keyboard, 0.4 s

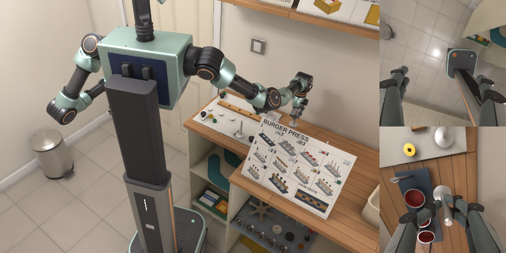R 533 1092 1298, 4 100 5, 70 -6 71, 1, tips 0 -10 145, 12 9 147, -12 7 146. L -391 1077 1331, 0 100 0, 95 0 -32, 126, tips 0 75 145, 12 -74 147, -12 -74 147. Base. Camera 1203, -2 66 75, 100 3 0

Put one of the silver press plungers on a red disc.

R> d2 f2 x1 L> d3 w1
